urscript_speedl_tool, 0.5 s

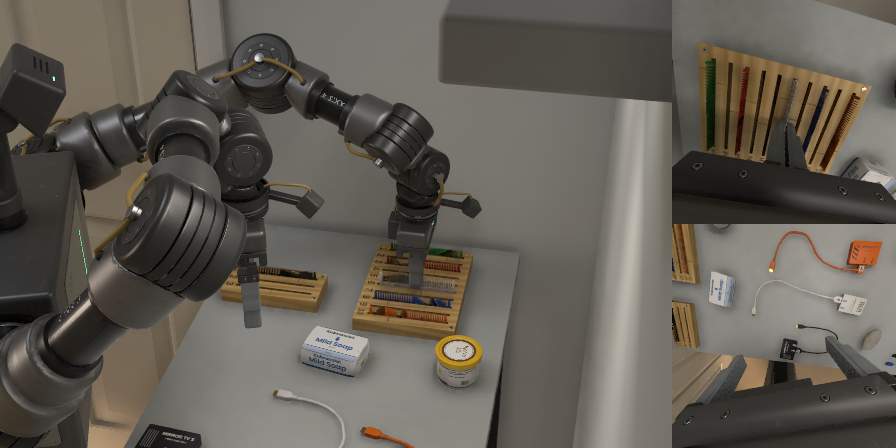R -132 853 1142, 0 100 0, 13 0 -99, 110. L 103 1084 1476, 0 100 0, -23 0 -97, 2. Base. Camera 1992, -1 55 83, 100 3 0

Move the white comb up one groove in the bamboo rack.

speedl(in_tool([0.000, 0.000, 0.000, 0.00, 0.00, 0.00]), a=5) # right
rq_move(0) # right
speedl(in_tool([0.001, 0.000, 0.019, 0.00, 0.00, 0.00]), a=5) # left
rq_move(200) # left
set_base([0.000, 0.000, 0.000])
